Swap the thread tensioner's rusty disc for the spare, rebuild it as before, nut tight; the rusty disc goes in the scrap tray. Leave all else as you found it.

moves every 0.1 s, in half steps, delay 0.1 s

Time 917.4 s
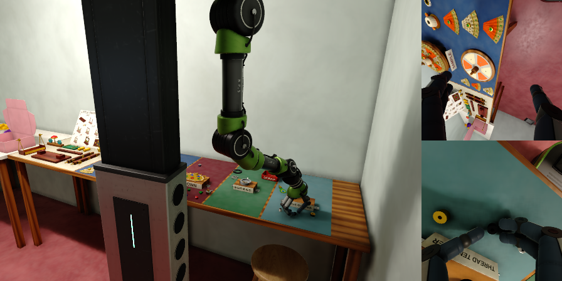C517 R594662500500600500403500475021t500480630i512519630m488518630e518564450 L387602558481588544459533415126t500575645i512426647m488426647e421560465

Rt500505499i500496500m500496500
Rt500506499i500495500
Rm500495500
Rt500505500i500495500m500495500
Rt500505500i500495500m500495500
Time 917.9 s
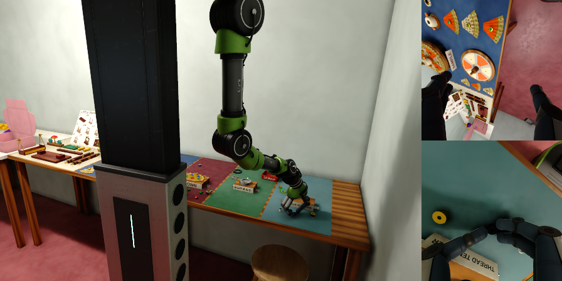C517 R594662500500600500403500475011t500486629i512514630m488514630e517564450 L387602558481588544459533415126t500575645i512426647m488426647e421560465

Ri500495500m500495500
Rt500505500i500495500m500495500
Rt500501500i500500499m500499500
Rt500502498i500499498m500499498
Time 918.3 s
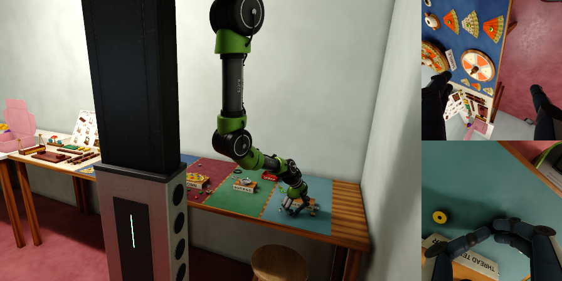C517 R594662500500600500403500475003t500490630i512510631m488510631e517564450 L387602558481588544459533415126t500575645i512426647m488426647e421560465

Rt500502498i500498498m500498498
Rt500503498i500497499m500497498
R500494500t500503499
R500486500i500497499m500497499
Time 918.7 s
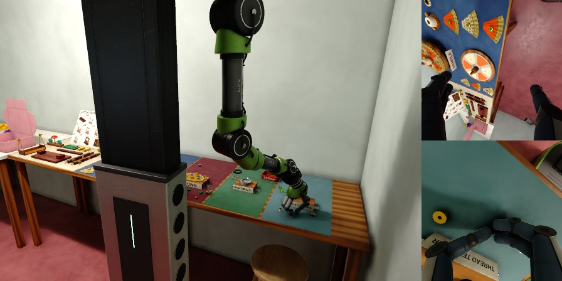C517 R594662500500600500403500475002t500491628i512510630m488510630e517564450 L387602558481588544459533415126t500575645i512426647m488426647e421560465

R500472500t500504498i500496498
R499458499t500505497m500496498
R499432499
R500410506
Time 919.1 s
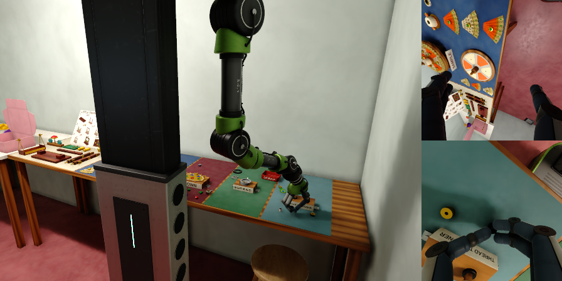C517 R594657500500600500403500475002t500491629i512510630m488510630e516564449 L387602558481588544459533415126t500575645i512426647m488426647e421560465

R508402528
R514412557
R525436585500502500500
R529460601
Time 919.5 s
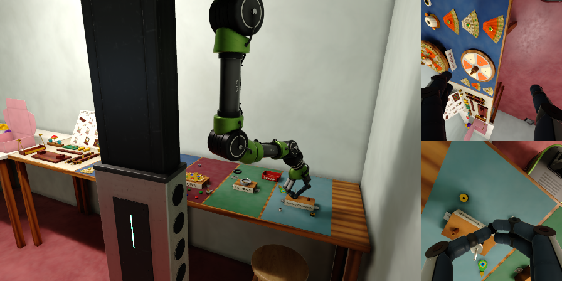C517 R597640508500600500403500475002t500491629i512510630m488510630e516564449 L387601558481588544459533415126t500575645i512426647m488426647e421560465

R528482593
R521496575
R512512544
R506520520
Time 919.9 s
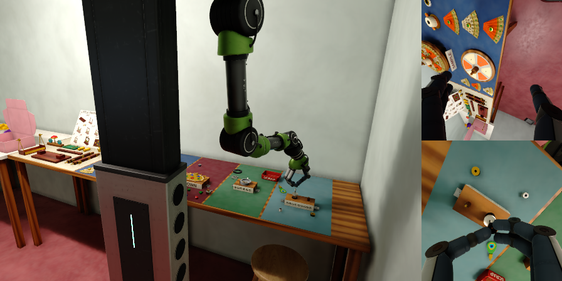C517 R601639522500600500403500476002t500491629i512510630m488510630e525563458 L388602559481588544459533415126t500575645i512426647m488426647e421560465

R500518503
hold
hold
hold
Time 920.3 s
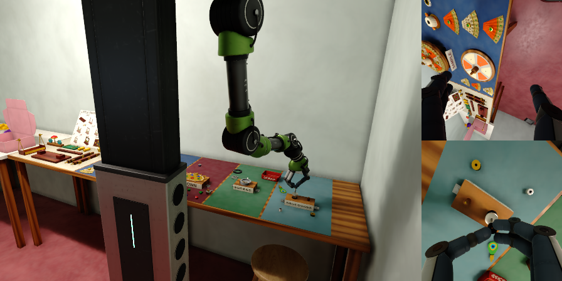C517 R601641523500600500403500476002t500491629i512510630m488510630e526563458 L387601558481588544459533415126t500575645i512426647m488426647e421559465

R501500501
R501502501
R500504500
R499504499
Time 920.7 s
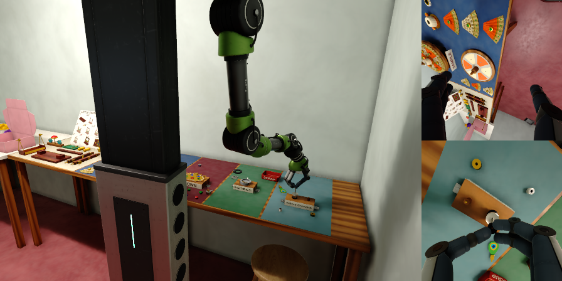C517 R601641523500600500403500476002t500491629i512510630m488510630e526563459 L387602558481588544459533415126t500575645i512426647m488426647e421560465

R499504499
R499504499
hold
hold
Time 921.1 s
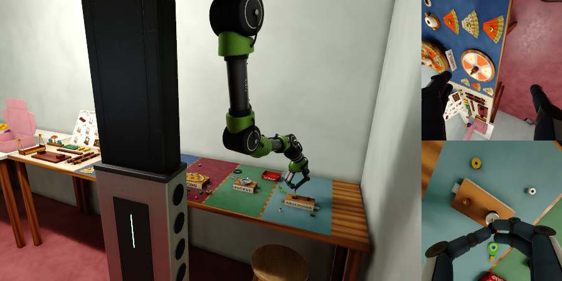C517 R601642523500600500403500476002t500491629i512510630m488510630e527563459 L387602558481588544459533415126t500575645i512426647m488426647e421560465

hold
R499508499
R499518499
R499526499
R499528499
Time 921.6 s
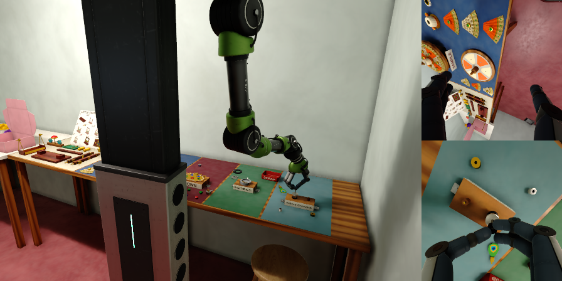C517 R601644523500600500403500476002t500491629i512510630m488510630e527563459 L387602558481588544459533415126t500575645i512426647m488426647e421560465

R501522499t500506496i500495497
R501516499t500504497i500496498m500497499
Rt500501499i500499499m500499499
Rt500499500i500501500m500501500
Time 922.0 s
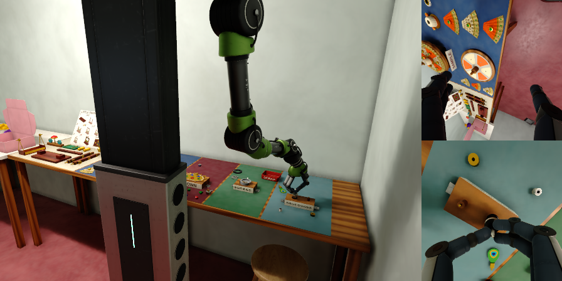C517 R601648523500600500403500476002t500491628i512510630m488510630e528563461 L387602558481588544459533415126t500575645i512426647m488426647e421560465

Rt500497501i500502500m500502500
R499500499t500496501i500504500m500504500
R499500499500498500500t500495501i500505500m500505500
Rt500492500i500506500m500507500
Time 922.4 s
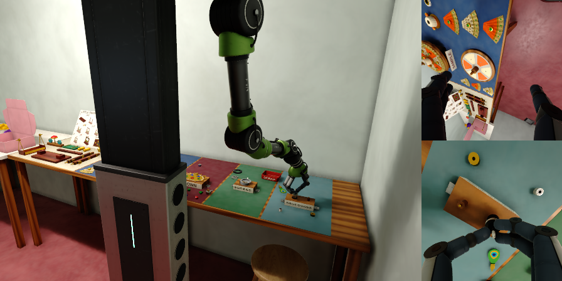C517 R602649523500600500403500476006t500489629i512512630m488512630e528563461 L387602558481588544459533415126t500575645i512426647m488426647e421560465

Rt500493500
hold
hold
Ri500501500
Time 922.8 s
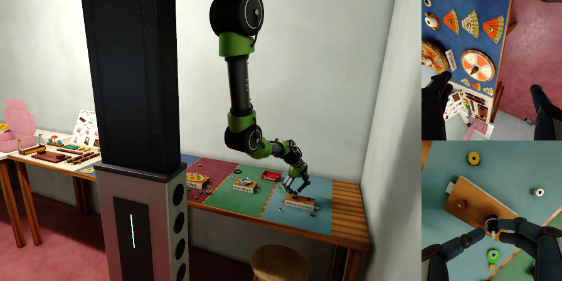C517 R602649523500600500403500475020t500481629i512518630m488518630e528563461 L387602558481588544459533415126t500575645i512426647m488426647e421560465

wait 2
R499484499t500499500i500501500m500501500
R497466497
R487448490t500499500i500501500
R475442480m500501500
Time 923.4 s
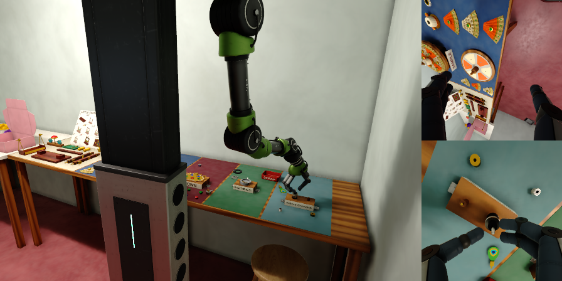C517 R601645523500600500403500475022t500480629i512519631m488519631e527563460 L387602558481588544459533415126t500575645i512426647m488426647e421560465

R449462457
R425488439
R410512426
R411528427
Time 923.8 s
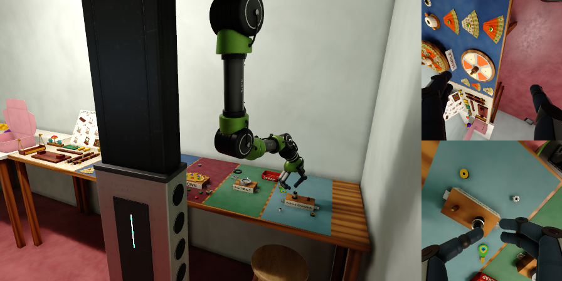C517 R590640514500600500403500475023t500479629i512520631m488520631e516564448 L387602558481588544459533415126t500575645i512426647m488426647e421559465

R434552444
R459570467
R482568484
R494554494
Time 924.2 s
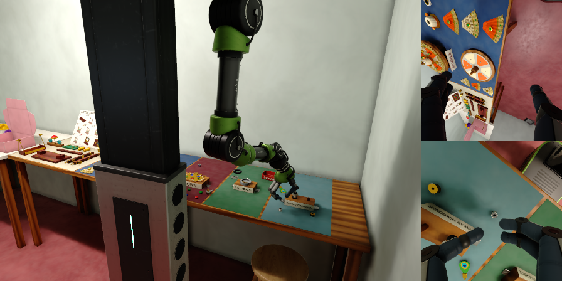C517 R581649507500600500403500475023t500479629i512520631m488520631e511563442 L387602558481588544459533415126t500575645i512426647m488426647e421560465

R499530499
hold
R499502499
hold
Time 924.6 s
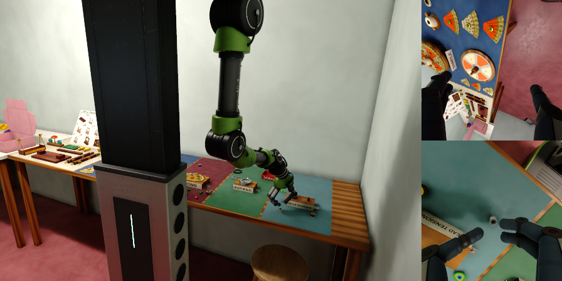C517 R581655507500600500403500475023t500479629i512520631m488520631e512563443 L387602558481588544459533415126t500575645i512426647m488426647e421560465

hold
R501512499
R500526500
R500536500
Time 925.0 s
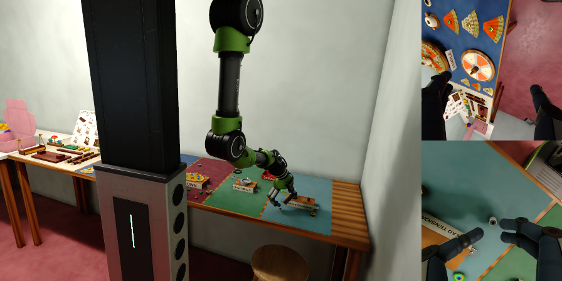C517 R581656507500600500403500475023t500479629i512520631m488520631e512563443 L387602558481588544459533415126t500575645i512426647m488426647e421560465

R499538499
R499530499
R500520497
hold
